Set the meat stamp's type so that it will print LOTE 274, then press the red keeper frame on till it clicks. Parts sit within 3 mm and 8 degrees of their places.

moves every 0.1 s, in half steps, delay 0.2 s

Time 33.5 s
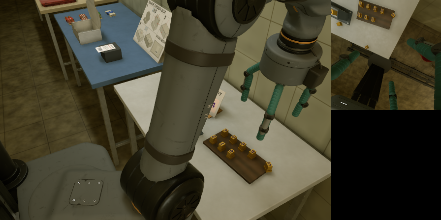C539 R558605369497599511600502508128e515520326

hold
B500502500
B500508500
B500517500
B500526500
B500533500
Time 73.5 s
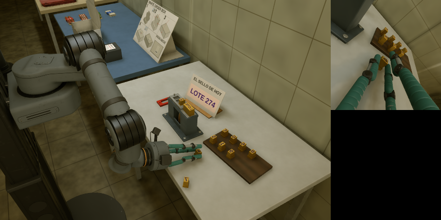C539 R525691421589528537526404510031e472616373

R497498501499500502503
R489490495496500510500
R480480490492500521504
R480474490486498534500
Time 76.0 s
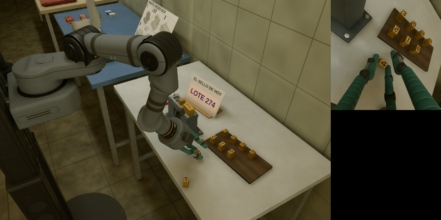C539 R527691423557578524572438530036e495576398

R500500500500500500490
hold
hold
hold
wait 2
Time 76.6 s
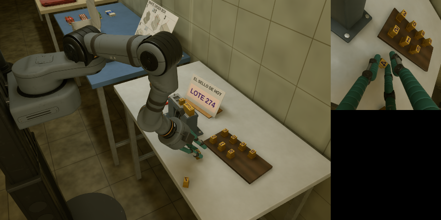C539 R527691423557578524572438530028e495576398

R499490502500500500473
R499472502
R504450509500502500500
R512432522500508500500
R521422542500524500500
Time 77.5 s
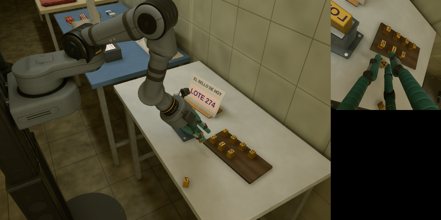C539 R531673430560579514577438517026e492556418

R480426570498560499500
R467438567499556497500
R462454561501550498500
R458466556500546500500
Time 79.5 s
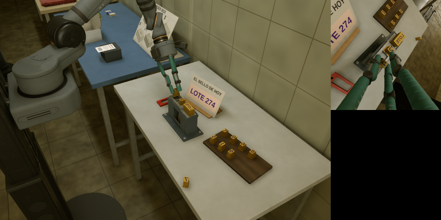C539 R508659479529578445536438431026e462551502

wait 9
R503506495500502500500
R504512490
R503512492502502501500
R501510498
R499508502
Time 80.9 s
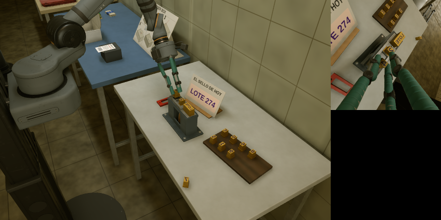C539 R508660478528578445536438430026e463552502

R499508502
R499508502
R500510500
R500508500
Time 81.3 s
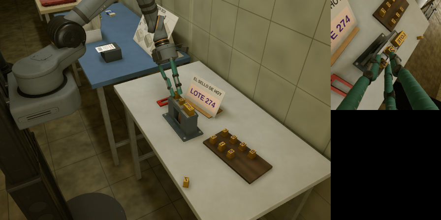C539 R508663478528579445536438430026e464553502

R500508500
hold
hold
hold
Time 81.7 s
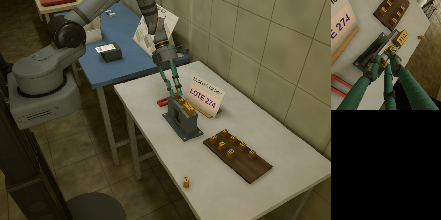C539 R508664478528579445536438430026e464554502

hold
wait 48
R500502500500500500512
hold
hold
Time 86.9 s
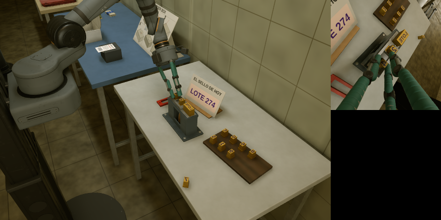C539 R508664478528579445536438430026e464554502

hold
R500488496
R501464491
R500450469500498500500
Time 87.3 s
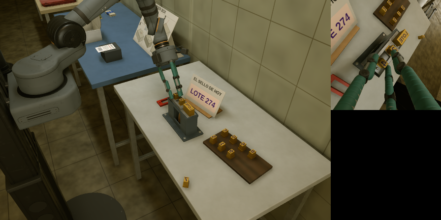C539 R508664478528579445536438430038e464554502

R499456431500490500500
R497476404498482499503
R496498398497476501500
R494512401499472502500
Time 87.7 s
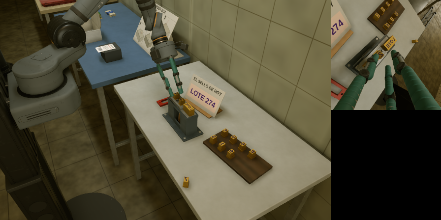C539 R508656468531579447539438432038e462546496

R495518402499470502500
R495520402500470500500e518502412
R494522397500468500500
R494524392500464500500
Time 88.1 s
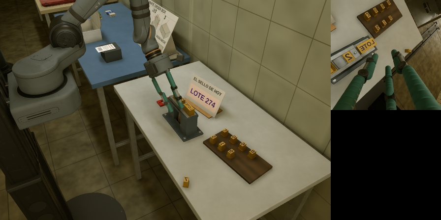C539 R506658447541579454553439442041e466541481

R497528389502462501503
R498532387502462501500
R497536385502462501500
R497540385500462500500
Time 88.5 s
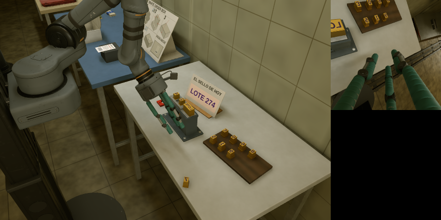C539 R505664424550580467567440456043e471545452

R499546388500464500500
R506552397500468500500
R513554416500476500500
R518550445500486500500
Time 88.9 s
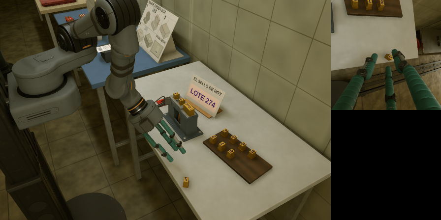C539 R504673401557580481576440474044e470554411

R519536474
R511516490
hold
R499500497
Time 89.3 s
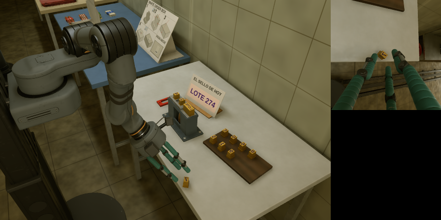C539 R507682391558580487578440481044e469564393

hold
R506506499500498500500
R516518501500496500500
R523528501500496500500
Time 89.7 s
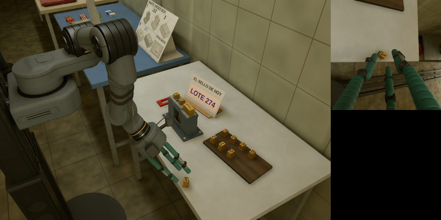C539 R507682391558580487578440481044e470565393

R528534496
R525532494498498499492
R518524497
R510514499
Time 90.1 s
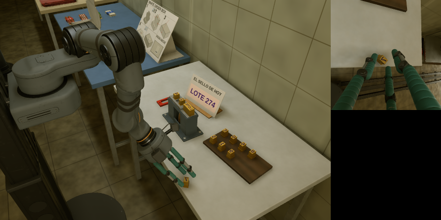C539 R512689390559580488578440483044e473570393

hold
R500502500
hold
hold
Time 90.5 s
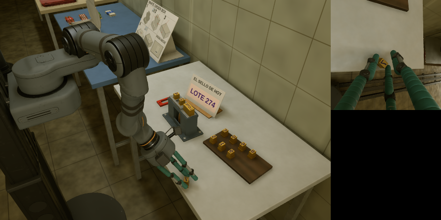C539 R514691390559580488578440484036e475574393

hold
hold
R500500500500500500490
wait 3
R501492503500500500473
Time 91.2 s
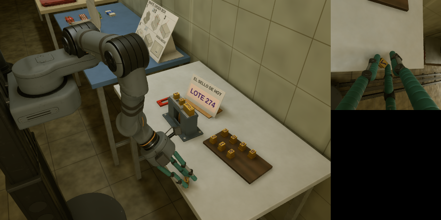C539 R514691390559580488578440484027e475574393

R501474503
R499452509500502500500
R498432522500506500500
R499420542500512500500
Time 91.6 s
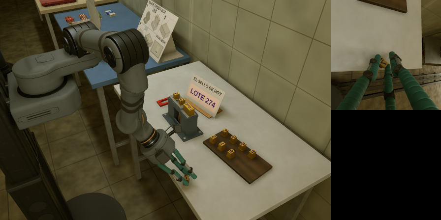C539 R514688390559580488578440483026e475571394

R499414566500524500500
R497418583500532500500
R496426597499536502500
R496434604500538500500
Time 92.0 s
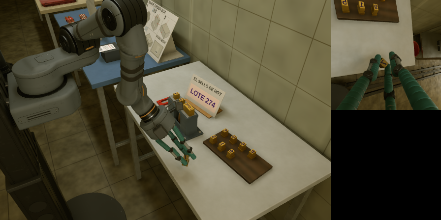C539 R514671401556580481576440473026e474554409

R496442611498538499500
R498454612498536499500e437468668
R496464611500534500500
R493470612501534498500
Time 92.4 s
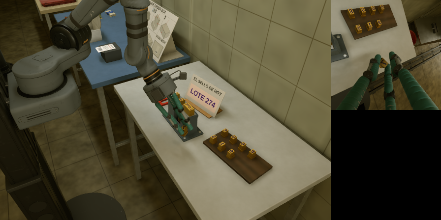C539 R513657422549580466566440455026e470540445

R498478608500532500500
R498486608502532501500
R495490613502534501500
R494498619500534500500
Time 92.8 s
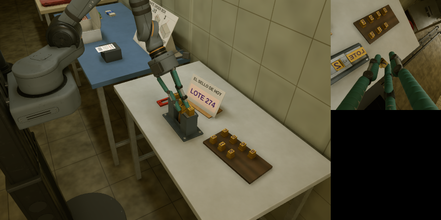C539 R512651445540580455553440440026e462537472

R493516609502526501500
R494532588502516501500
R497538553502508501500
R498538525
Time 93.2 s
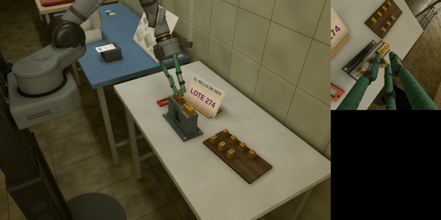C539 R511652468529580447539440430026e462542490

R500526507
R501510503501500498500
hold
hold
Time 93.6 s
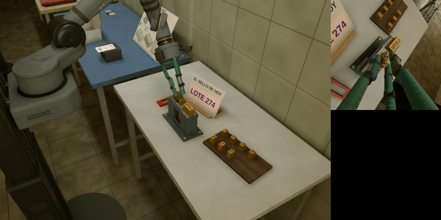C539 R511659473527580447537440429026e465549496

hold
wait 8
R500508500500498500500
R498514499502496501500
R498514499
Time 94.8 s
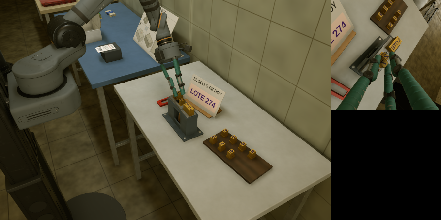C539 R511659473527580447537440429026e465549496

R499510497
R501510498
R500510500
R500510500
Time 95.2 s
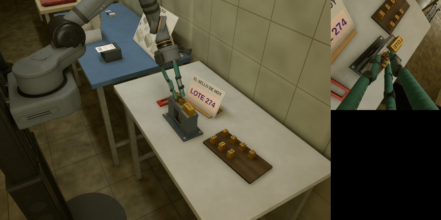C539 R511662473528581448538441429026e465550497

R500508500
R500508500
R500508500
hold
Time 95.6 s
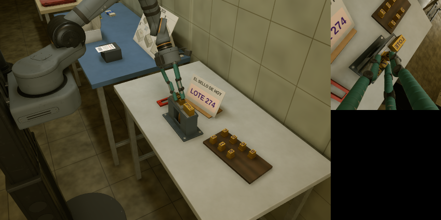C539 R511664473528581448538441429026e467552497

hold
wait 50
R500502500500500500512
hold
hold
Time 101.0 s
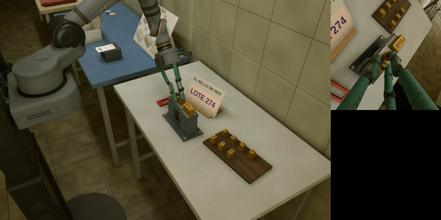C539 R511664473528581448538441429026e467553497

hold
hold
hold
R499490502
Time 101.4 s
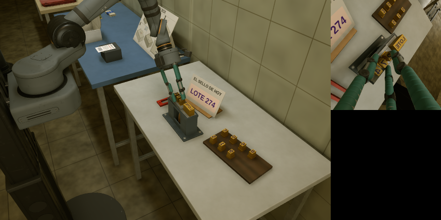C539 R511665473528581448538441429038e467553497

R498468503
R490454515500494500500
R477460533500480500500
R471478546498464499506
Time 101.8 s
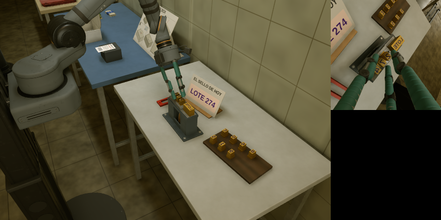C539 R510659474529581449539441429038e463548497

R470500547498454499500
R471516546500448500512
R472524541500446500500
R472524541499444502507
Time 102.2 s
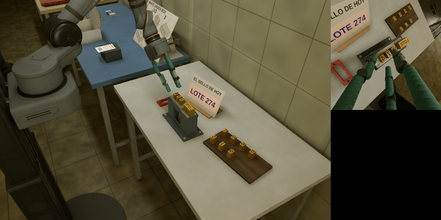C539 R505657483542580458557440443046e455544499

R471526543499444502500
R473526542500444500508
R474528541500444500500e490516494
R475530539501444503508
